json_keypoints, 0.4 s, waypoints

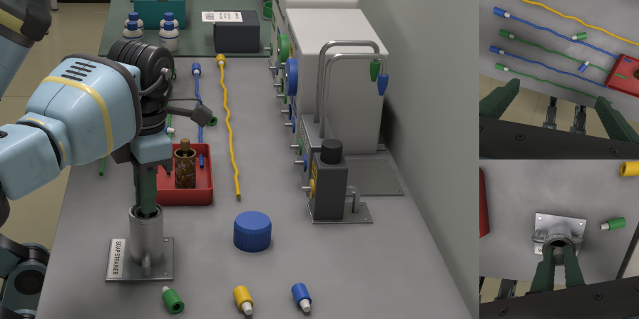R 351 -367 108, 1 0 -100, 26 -97 0, 14. L 419 149 275, -1 1 -100, 0 -100 -1, 110. Camera 295 -1369 721, 17 86 -48, 98 -17 3
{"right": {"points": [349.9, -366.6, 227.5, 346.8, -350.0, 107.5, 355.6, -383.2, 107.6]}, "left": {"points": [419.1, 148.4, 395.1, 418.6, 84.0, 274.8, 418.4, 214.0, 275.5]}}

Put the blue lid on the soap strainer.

{"right": {"points": [350.5, -367.1, 226.8, 344.9, -343.1, 106.8, 357.6, -390.8, 106.8]}, "left": {"points": [419.0, 148.2, 394.7, 419.1, 83.3, 274.7, 418.9, 213.3, 274.8]}}
